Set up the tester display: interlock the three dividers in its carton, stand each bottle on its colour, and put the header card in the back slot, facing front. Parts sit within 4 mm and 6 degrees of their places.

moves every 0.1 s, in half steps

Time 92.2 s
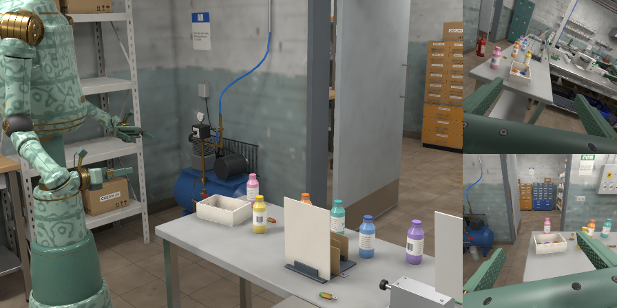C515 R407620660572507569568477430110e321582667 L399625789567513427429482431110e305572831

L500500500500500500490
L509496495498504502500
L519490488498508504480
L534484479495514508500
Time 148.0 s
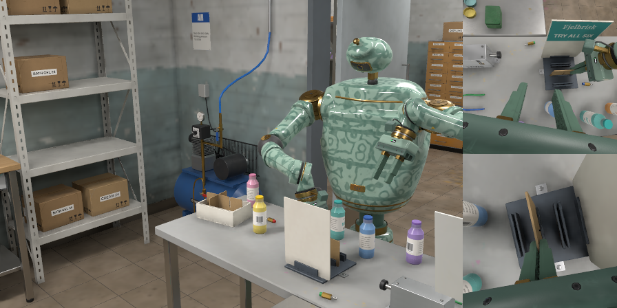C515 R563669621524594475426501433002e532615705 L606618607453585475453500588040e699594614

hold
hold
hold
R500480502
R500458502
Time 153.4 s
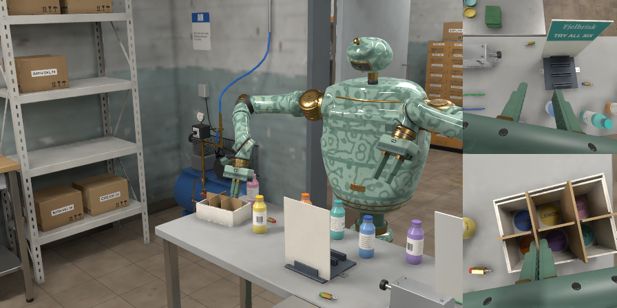C515 R495670718478593471420499560002e512592801 L606618607453585475453500588040e699594614

hold
hold
hold
R500498500500500500524
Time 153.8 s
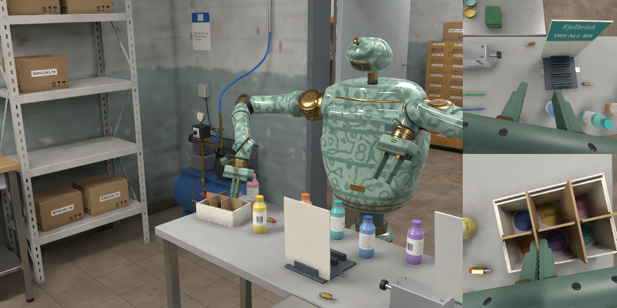C515 R495670718478593471420499560002e512592801 L606617607453585475453500588040e699594614

hold
hold
hold
hold
R502486500
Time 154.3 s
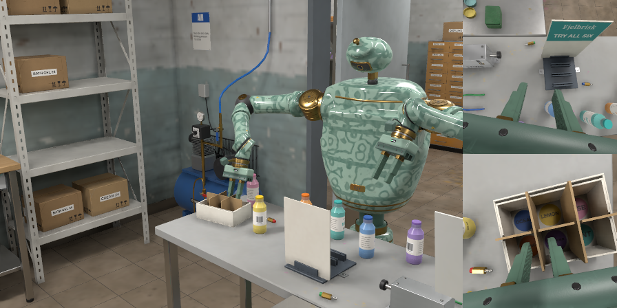C515 R495670718478593471420499560026e512592801 L606618607453585475453500588040e699594614

R500468500
R503444494500498500500
R509426485498494502503
R520420462496488504500
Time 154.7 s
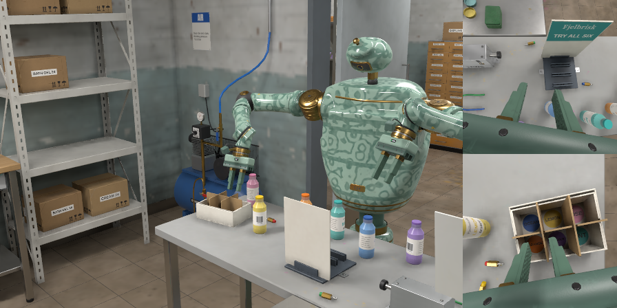C515 R496659717478593470419499558029e513589803 L606618607453585475453500588040e699594614

R530422438494484503500
R537428423492480503500
R541434419492476503500
R544440416490474503500
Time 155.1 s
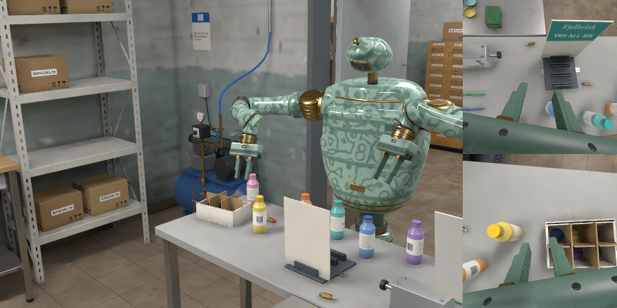C515 R505641699481590461410500543029e508593794 L606618607453585475453500588040e699594614

R546442414489474505500
R546444416490476503500
R544446416490478503500
R539454425492482501500e485504422
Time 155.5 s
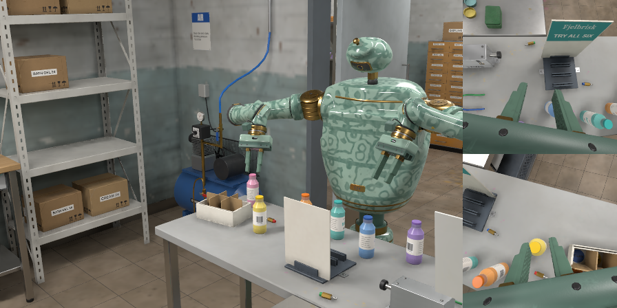C515 R515629681486586452404500527029e503598777 L606618607453585475453500588040e699594614

R534462439494486501500e490496433
R526476454494490501500
R519488468496494500500
R510496483
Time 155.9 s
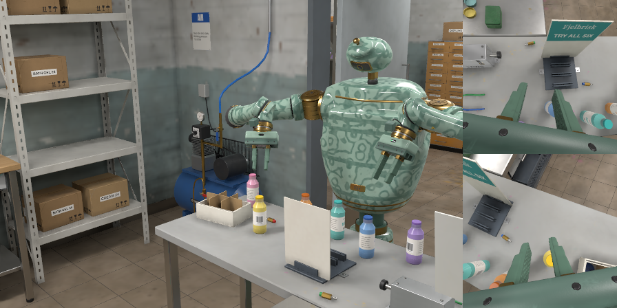C515 R520625671489585448402500520029e502598766 L606618607453585475453500588040e699594614

hold
hold
hold
hold
B500499500
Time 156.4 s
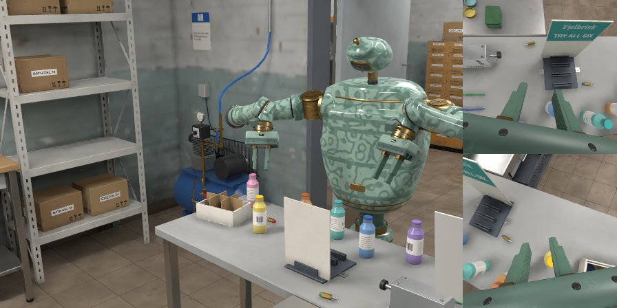C515 R520625671489585448402500521029e502598765 L606618607453585475453500588040e699594614

B498495500
B496490500
R500498504 B494484500
B493477500
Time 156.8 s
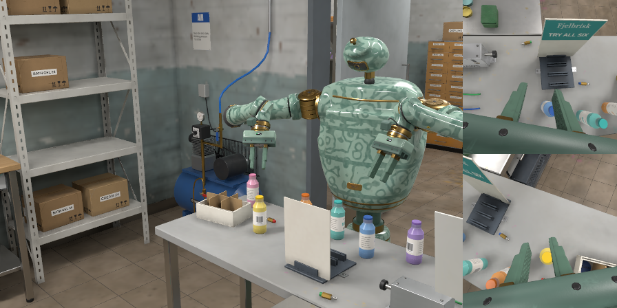C515 R518625675489585448402500521029e499598768 L603618611453585475453500588040e697594618

B491471500
R498500502 B489467499
B487463499
B486459500
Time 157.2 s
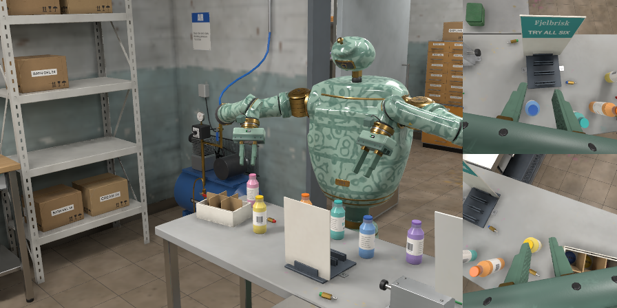C515 R508625689489585448402500521029e491598781 L593618625453585475453500588040e688594630

B485456500
B484454500
B483453499
B483452499
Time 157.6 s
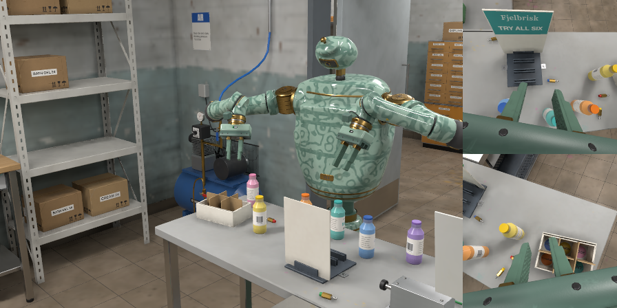C515 R496625707489585448402500521029e479598798 L581618643453585475453500588040e677594648

B484452500
B484452500
B484454499
B485457499
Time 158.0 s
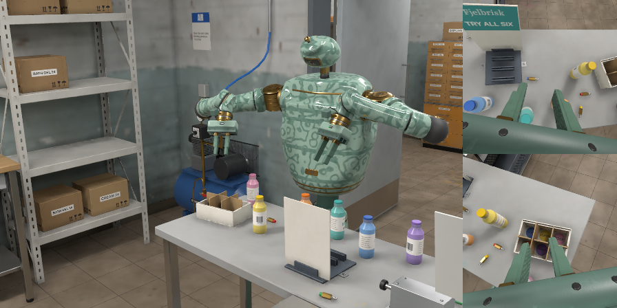C515 R483625726489585448402500521029e467598817 L568618661453585475453500588040e664594666

B487462500
B488466500
B490470500
B492475500
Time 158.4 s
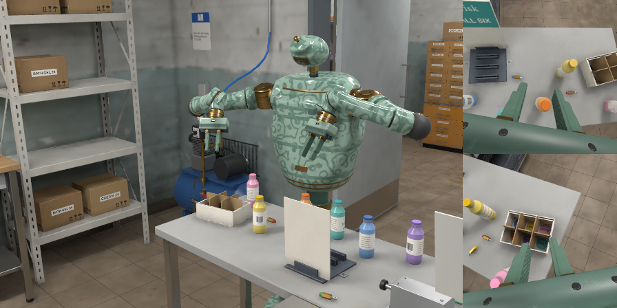C515 R476625737489585448402500521029e458598831 L561617673453585475453500588040e655594679

B493480500
B495486500
B497492500
hold
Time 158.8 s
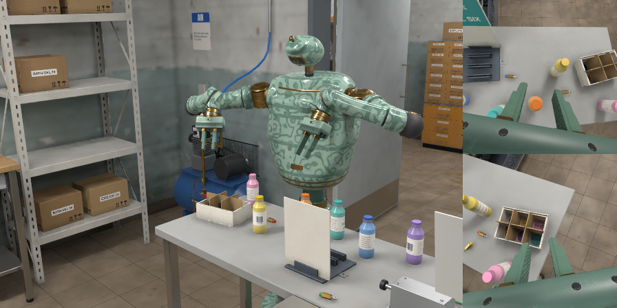C515 R472625743489585448402500521029e454598836 L557617679453585475453500588040e651594685

L502500498
hold
hold
hold
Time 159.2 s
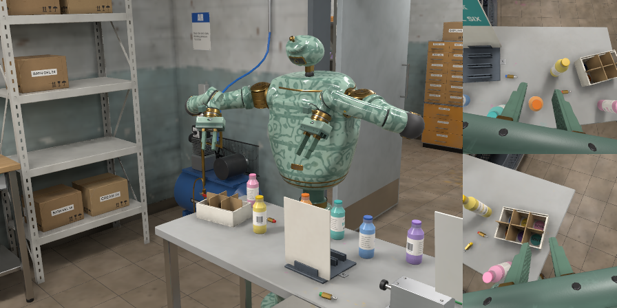C515 R472625743489585448402500521029e454598836 L557618678453585475453500588040e651594685

R511496487500498500503
R523496468502496500509
R537502449502492500500
R548508436504490500506
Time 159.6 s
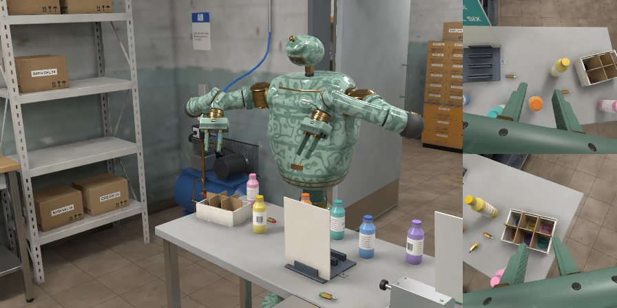C515 R478625734491586449401500517044e454599828 L557618678453585475453500588040e651594685

R555514427504486498500
R559516421504484498506
R562518417504482500500
R564518417506482501500
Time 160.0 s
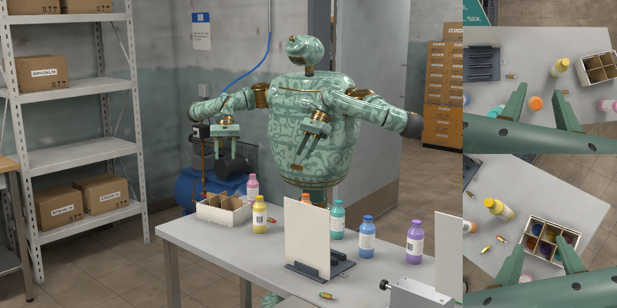C515 R489628719497588452400500506050e458600807 L557618678453585475453500588040e651594685

R564520417506482501500
R562520417504480500500
R562522419504480500500
R562524419504482500503
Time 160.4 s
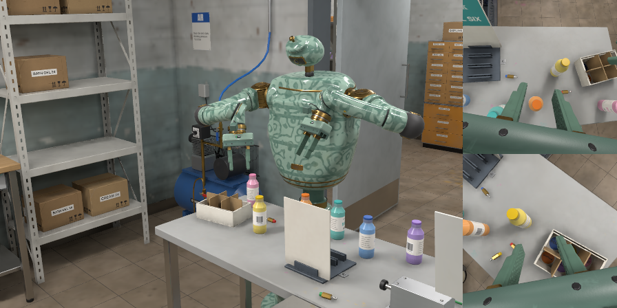C515 R504634698504590457400500490050e469600787 L557618678453585475453500588040e651594685

R560524419504484500500
R557526421504484500500
R548526434502486500500
R537524449500490500500
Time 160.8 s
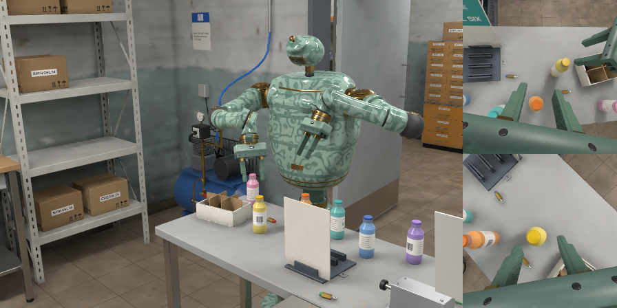C515 R516640683508592461402500479053e484600772 L557618678453585475453500588040e651594685

R523524466500494500500
R514522481
R507512493
R500502498
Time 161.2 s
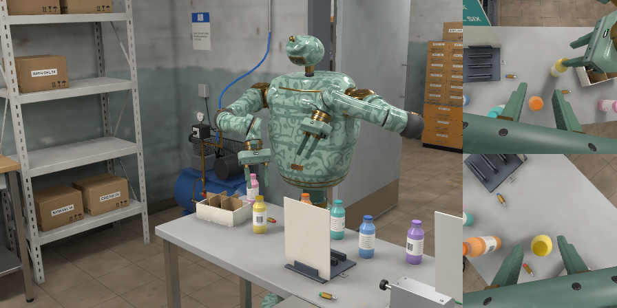C515 R519644679509592462403500477053e490601768 L557618678453585475453500588040e651594685

hold
hold
R503514508
R505530512
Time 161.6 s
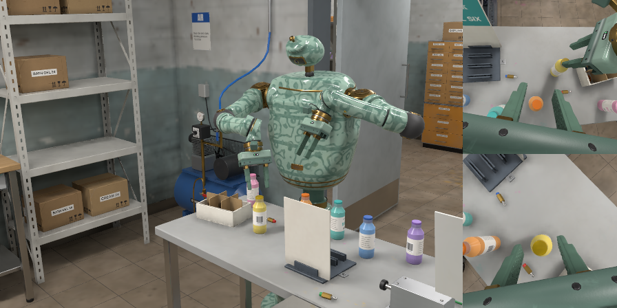C515 R519645679509592462403500477053e489602768 L557618678453585475453500588040e651594685

R505542511
R503546506
R504542502e508530503
R502530500e510524501
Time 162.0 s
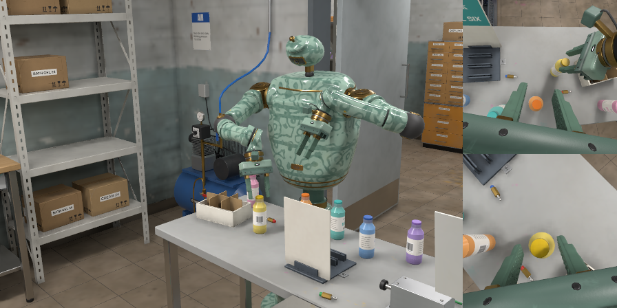C515 R519655680509592462403500477053e490608770 L557618678453585475453500588040e651594685

R502516500
hold
R500498500
R500498500500500500494
